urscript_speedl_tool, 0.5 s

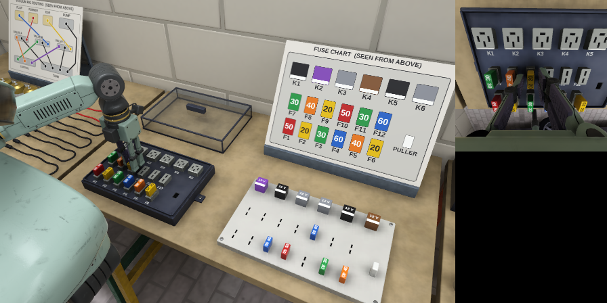R -297 623 697, 0 100 -1, 89 -1 -46, 26. Base. Camera 675, -3 65 76, 100 5 0

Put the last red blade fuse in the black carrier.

speedl(in_tool([-0.003, 0.022, -0.061, 0.00, 0.00, 0.00]), a=5)
rq_move(199)
set_base([0.000, 0.000, 0.000])
